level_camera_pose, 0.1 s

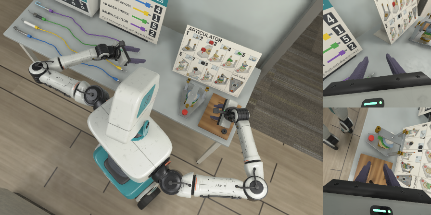R 338 1281 476, -18 90 39, 32 -32 89, 48. L -58 1299 814, 69 64 33, 43 0 -90, 68. Base. Camera 1426, 5 93 36, 100 -5 0
R585820369482590539532468589048 L486825453569564533543500410068 B500500500

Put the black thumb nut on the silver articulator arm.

R590826364484595526502474597048
